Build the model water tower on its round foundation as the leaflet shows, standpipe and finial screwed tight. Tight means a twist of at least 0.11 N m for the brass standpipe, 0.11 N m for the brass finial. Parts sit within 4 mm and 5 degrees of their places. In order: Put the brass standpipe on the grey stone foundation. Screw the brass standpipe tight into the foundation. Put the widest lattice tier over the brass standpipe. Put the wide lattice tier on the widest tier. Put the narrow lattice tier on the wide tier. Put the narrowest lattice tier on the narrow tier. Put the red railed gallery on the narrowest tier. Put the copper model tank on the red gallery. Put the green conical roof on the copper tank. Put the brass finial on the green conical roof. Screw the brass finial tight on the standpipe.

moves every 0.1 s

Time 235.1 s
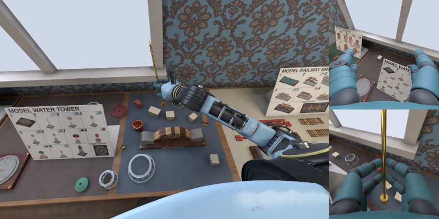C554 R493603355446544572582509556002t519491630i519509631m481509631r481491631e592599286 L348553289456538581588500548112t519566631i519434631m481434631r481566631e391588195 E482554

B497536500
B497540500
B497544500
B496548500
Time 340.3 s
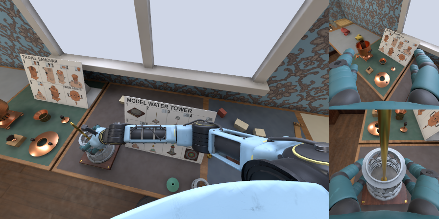C554 R416642306423562516520500598066t519459631i519541632m481543631r481458631e535601294 L349553289456538581588500548112t519566631i519434631m481434631r481566631e390589195 E482554

hold
R501499499
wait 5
Ri500491499m500490499
Rt500503500i500496500m500495500r500505500
Rt500499500i500501500m500501500r500499500
Rt500497500i500502500m500502500r500497500
Rt500495500i500504500m500504500r500495500
Rt500487500i500512500m500512500r500488500
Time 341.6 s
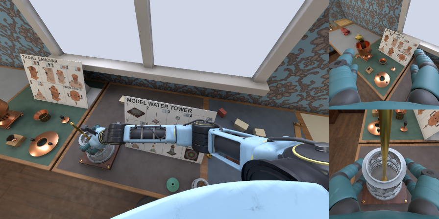C554 R416641306424563516520500598071t519456631i519543631m481546631r481457631e534601294 L349553289456538581588500548112t519566631i519434631m481434631r481566631e390589195 E482554

R501500500t500483500i500518500m500519500r500479499
Ri500515500m500513500r500478498
Rt500493500i500509499r500489499
Rr500499500
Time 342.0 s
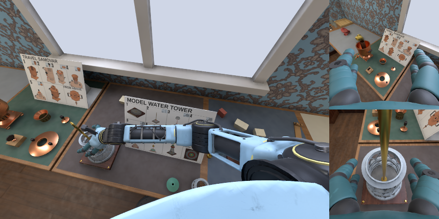C554 R416642306424563516520499598104t519440631i519559632m481561632r481436630e534601294 L349553289456538581588500548112t519566631i519434631m481434631r481566631e390589195 E482554

hold
hold
R506492498t500497500i500503500m500502499r500499500
R510484497
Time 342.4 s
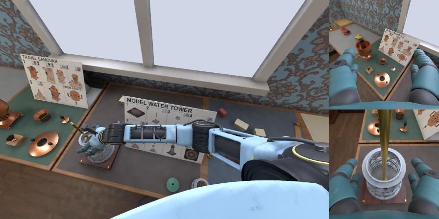C554 R417640306424563516520499598107t519438631i519562631m481561631r481438631e535601294 L349553289456538581588500548112t519566631i519434631m481434631r481566631e390589195 E482554

R516475497t500498500m500502500
R520469496
R522464495
R523463494500499501500t500505500i500495500m500495500r500506500e520495512
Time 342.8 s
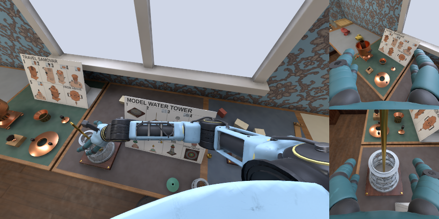C554 R423630305424563516520499598110t519437631i519563631m481563631r481437631e541601296 L349553289456538581588500548112t519566631i519434631m481434631r481566631e390589195 E482554

R529467493500496500500m500495500
R537473491500491500500i500495500
R550488486500483500500t500504500i500496500m500496500r500503500
R561502481500476500500i500495501m500495501r500506501
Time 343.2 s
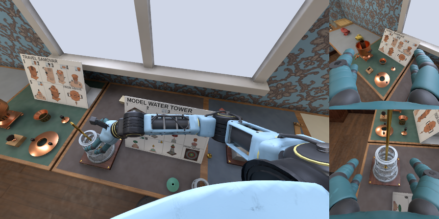C554 R436623301422562507508499600098t519443631i519557631m481557631r481443631e552599301 L349553289456538581588500548112t519566631i519434631m481434631r481566631e390589195 E482554

R568512477500472499500i500498500m500498500r500501500e568476513
R570515476499471499500t500503501i500495501m500495501r500506501e566471510
R570517475499473499500t500500499i500500499m500500499r500499500e562470504
R569517474499474500500
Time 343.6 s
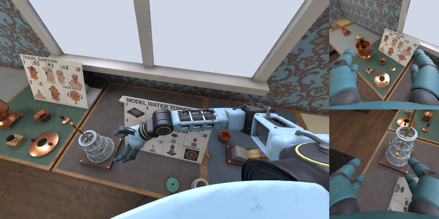C554 R462629292425563480473499596093t519445631i519554631m481554631r481446632e580589304 L349553289456538581588500548112t519566631i519434631m481434631r481566631e390589195 E482554

R569516473499476500500t500499499m500502499
R570516473499477500500
R570516474499478499500i500501500
R570517474499480499500
